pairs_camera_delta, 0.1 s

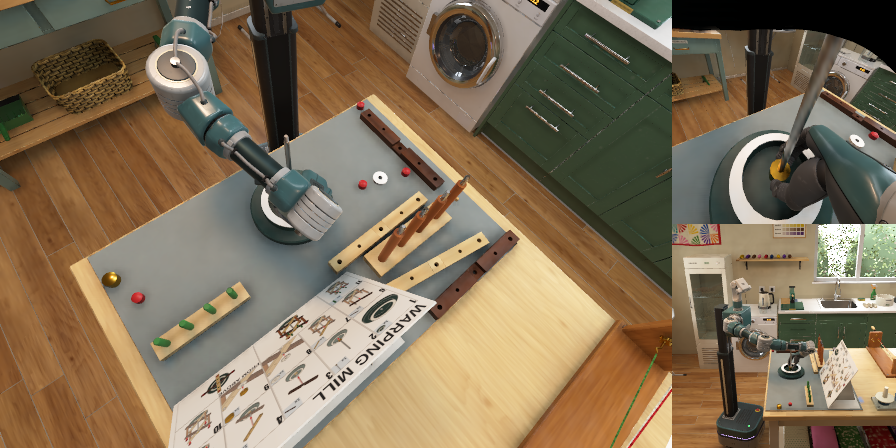R -99 -59 756, -45 27 85, 35 -82 45, 24, tips 16 27 124, 24 67 125, 6 66 125, -10 43 56, -22 42 51. Base. Camera 726, 9 -41 -91

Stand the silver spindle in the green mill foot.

position x=-1 y=+1 z=+2 grip=-15 thumb thumb_x=+2 thumb_y=+16 thumb_z=-5 index index_x=-1 index_y=-7 index_z=-2 middle middle_x=+0 middle_y=-8 middle_z=-3 ring ring_x=+0 ring_y=+0 ring_z=+0 little little_x=+0 little_y=+0 little_z=+0
